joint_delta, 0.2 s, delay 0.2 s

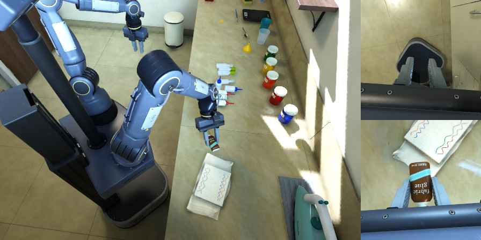R joints -25 24 -31 115 -45 62 134, 362 -346 930, -16 -50 -85, -95 31 0, 36. L joints -30 5 -26 106 -19 72 39, 379 252 1039, 0 -1 -100, 50 -87 1, 26. Torso joints 486. Camera -21 -589 1706, 36 44 -82, 79 -62 2

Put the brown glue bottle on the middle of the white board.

R603460415522494459502497 L500501500500500499500500
